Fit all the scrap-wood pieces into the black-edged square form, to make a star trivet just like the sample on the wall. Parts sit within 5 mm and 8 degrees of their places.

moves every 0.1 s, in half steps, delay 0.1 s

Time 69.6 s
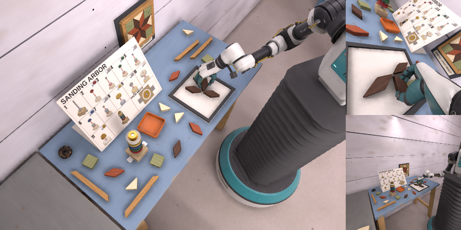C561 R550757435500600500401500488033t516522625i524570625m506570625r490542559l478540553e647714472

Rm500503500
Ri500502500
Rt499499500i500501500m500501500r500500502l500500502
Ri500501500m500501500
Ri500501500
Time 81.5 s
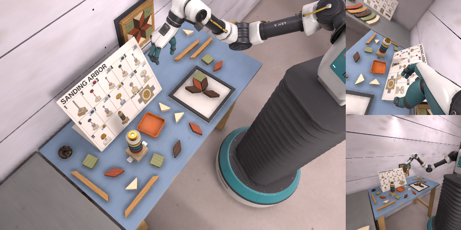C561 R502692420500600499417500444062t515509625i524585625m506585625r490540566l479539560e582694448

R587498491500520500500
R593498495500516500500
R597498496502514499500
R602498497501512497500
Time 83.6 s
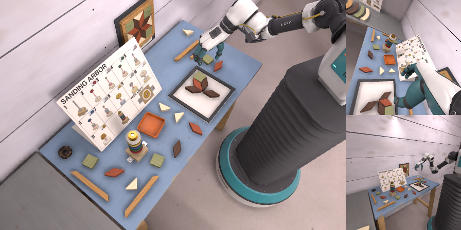C561 R544692419500600500406500465062t515509625i524585625m506585625r490540566l479539560e602702468

R497498490 B517512495
B522516494
B527519492
B532522490
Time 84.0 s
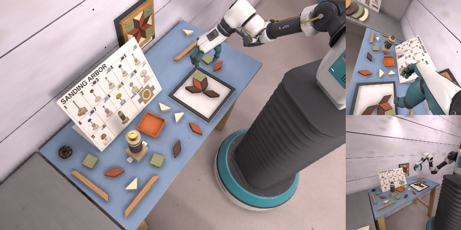C561 R539692412500600500406500466062t515509625i524585625m506585625r490540566l479539560e597703458

B537525488
B540527487
B544530486
B546532486
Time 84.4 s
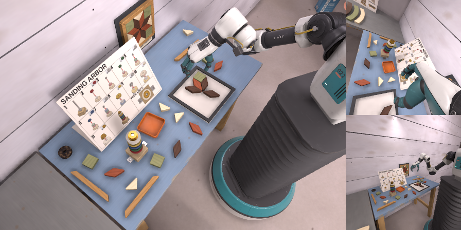C561 R529692400500600500405499470062t515509625i524585625m506585625r490540566l479539560e589703445

B550534485
B551535484
B552535483
B554536483
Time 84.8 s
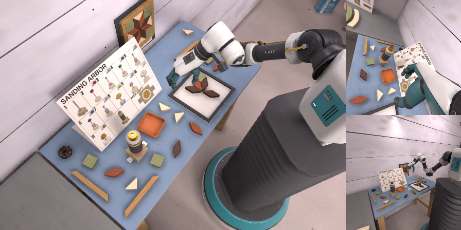C561 R515692385500600500403500474062t515509625i524585625m506585625r490540566l479539560e577702426

B553536484
B551535484
B550534484
B548532485
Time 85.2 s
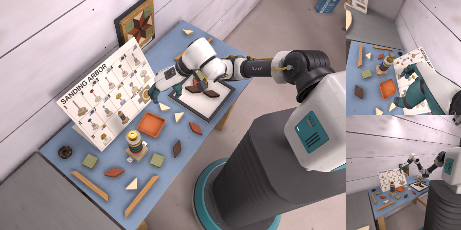C561 R499692369500600500402500479062t515509625i524585625m506585625r490540566l479539560e564702408

B546531486
B542529487
B539527487
B535524489
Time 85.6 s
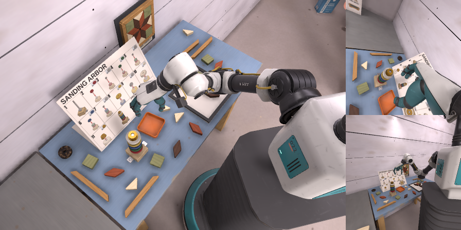C561 R486692357500600500401500484062t515509625i524585625m506585625r490540566l479539560e552702393

B531521491
B526517492
B520513493
B514510495
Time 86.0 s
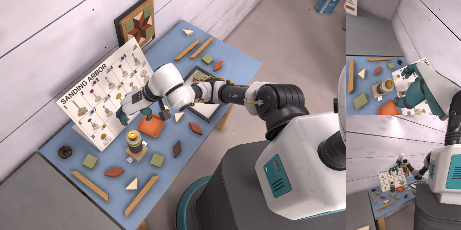C561 R476692348500600500401500486062t515509625i524585625m506585625r490540566l479539560e545702385

B508506498
hold
hold
hold
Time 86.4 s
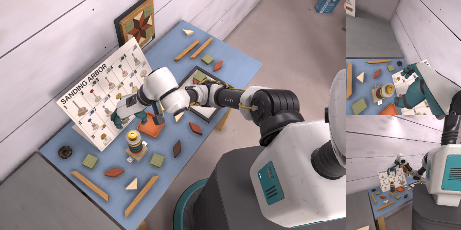C561 R474692347500600500401500487062t515509625i524585625m506585625r490540566l479539560e543702383

hold
hold
R496498495
R487498500502502499500
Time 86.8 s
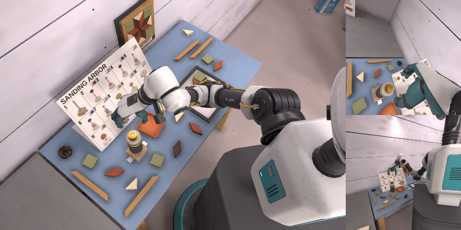C561 R475692347500600500401500487062t515509625i524585625m506585625r490540566l479539560e543702383

R477498507502506499500
R464496514503510501500
R455496517503512501500
R445498518504516501500
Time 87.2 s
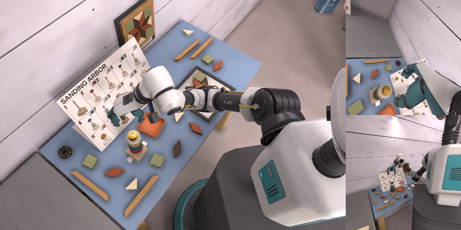C561 R469692350500600501400500492062t515509625i524585625m506585625r490540566l479539560e538705375

R438498516504518501500
R434498511506520500500
R430496506506520500500
R432496497506520500500
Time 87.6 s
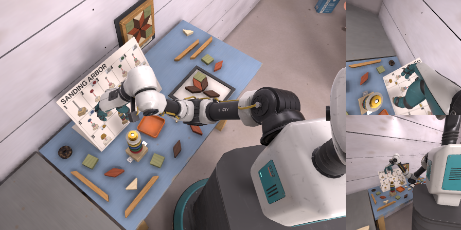C561 R456692353500600503400500504062t515509625i524585625m506585625r490540566l479539560e527706358

R432498490507522502500
R431506482509524501500
R430520472508524499500
R433542461508522499500
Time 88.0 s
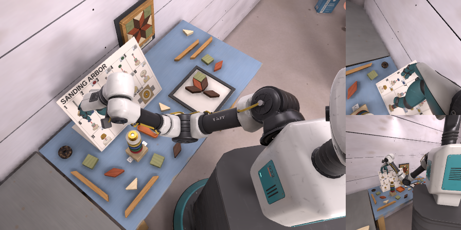C561 R442694351502600507402500519062t515509625i524585625m506585625r490540566l479539560e518703340

R439564454506522500500
R447582454506520500500
R457594457504518501500
R466602460504514501500
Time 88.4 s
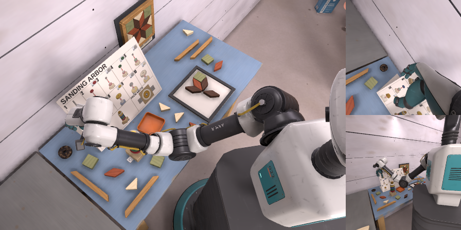C561 R430707343505599511406501533062t515509625i524585625m506585625r490540566l479539560e517702327

R474606464503512501500
R479610469503510501500
R485610473503508501500
R489604480
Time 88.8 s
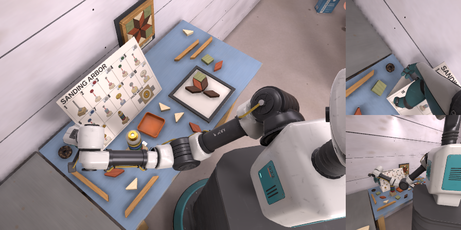C561 R424729337506599512408501540062t515509625i524585625m506585625r490540566l479539560e520704322

R494598487501502502500
R498576492501502502500
R501556496
R501534497
